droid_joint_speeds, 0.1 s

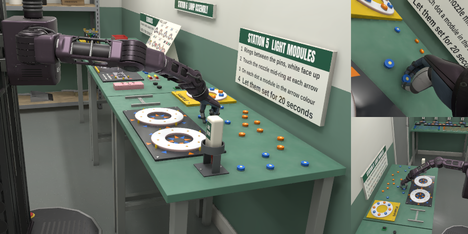R joints 90 12 -124 51 97 -29 24, 680 -52 792, 0 0 -100, 94 34 0, 17, tips 12 23 104, 20 53 105, 5 53 105, -8 34 53, -18 33 48. Torso joints 580. Base. Camera 311 -1410 1303, 16 93 -34, 99 -16 4

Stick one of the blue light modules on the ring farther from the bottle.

[0.07, 0.03, -0.01, 0.08, -0.02, -0.03, 0.05, 0.97, 0.000, 0.000, 0.000, 0.000, 0.000, 0.000, 0.000, 0.000, 0.000, 0.000, 0.000, 0.000, 0.000, 0.000, 0.000, 0.001, 0.000, 0.000, 0.00]
